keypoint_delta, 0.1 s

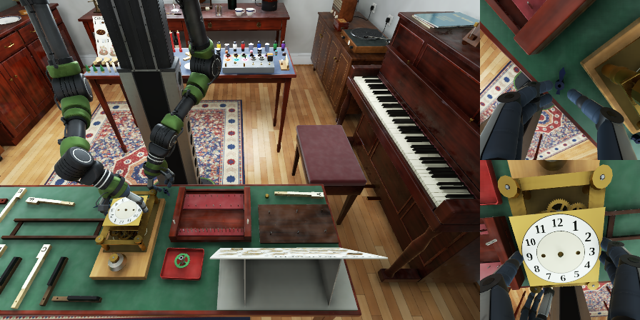R -397 730 493, 0 100 0, -100 0 0, 113, tips 0 -65 146, 12 66 147, -12 66 147. L -322 811 661, 3 100 3, -70 5 -71, 22, tips 0 20 145, 12 -19 146, -12 -19 146. Base. Camera 1655, -1 71 71, 100 1 0

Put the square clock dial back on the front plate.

R500516501486501499516501499t500534501i500471503m500472503 L500500500497500497503499504t500501499i500501500m500500500 B500500500
